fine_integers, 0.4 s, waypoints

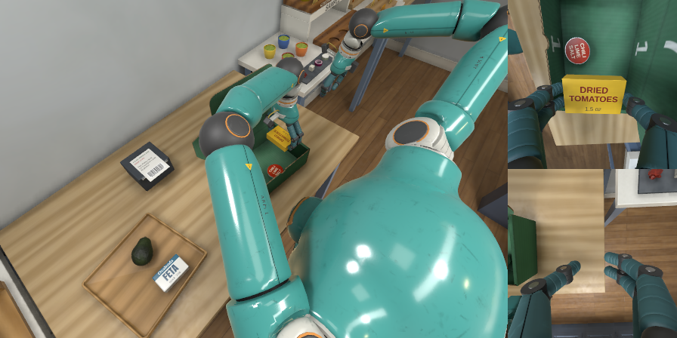R 378 -473 991, 19 0 -98, 1 -100 0, 34, tips 0 -26 145, 12 25 146, -12 25 147. L 390 -227 946, -1 0 -100, 99 -13 -1, 80, tips 0 51 145, 12 -47 147, -12 -46 147. Base. Camera 104 239 1564, 37 -42 -83, -76 -65 -1
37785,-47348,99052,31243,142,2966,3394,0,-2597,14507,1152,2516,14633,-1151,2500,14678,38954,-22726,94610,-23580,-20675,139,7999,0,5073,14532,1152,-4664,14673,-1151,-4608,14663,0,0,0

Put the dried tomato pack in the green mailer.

37860,-47257,99086,31243,8,3062,3414,0,-2605,14503,1152,2525,14627,-1151,2550,14670,38898,-23431,87610,-23163,-21266,121,6518,0,4439,14542,1151,-4192,14671,-1151,-4050,14658,45,42,-5
